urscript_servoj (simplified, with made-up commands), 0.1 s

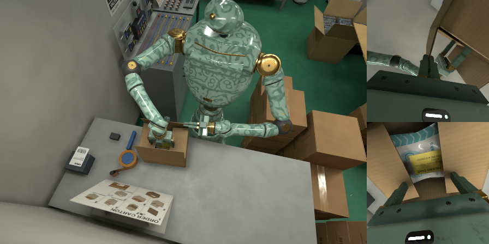R joints 99 24 -114 84 118 -80 66, 512 -129 192, 5 0 -100, -27 96 -1, 110. L joints 45 40 -75 115 -64 6 127, 382 -45 256, 25 -97 -6, 92 25 -28, 3. Torso joints 449. Base. Camera 821 148 1148, -44 -21 -87, -40 92 -2
right: servoj([1.7260, 0.4137, -1.9946, 1.4693, 2.0666, -1.3942, 1.1496])
right: rq_move(0)
left: servoj([0.7774, 0.6950, -1.3087, 2.0082, -1.1172, 0.1110, 2.2211])
left: rq_move(249)
set_torso([0.449])
set_base([0.000, 0.000, 0.0000])

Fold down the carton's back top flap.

right: servoj([1.7209, 0.4130, -1.9942, 1.4642, 2.0695, -1.3917, 1.1473])
left: servoj([0.7139, 0.6591, -1.2040, 1.9119, -0.9863, 0.2442, 2.2747])
left: rq_move(254)
set_base([0.000, 0.000, -0.0001])
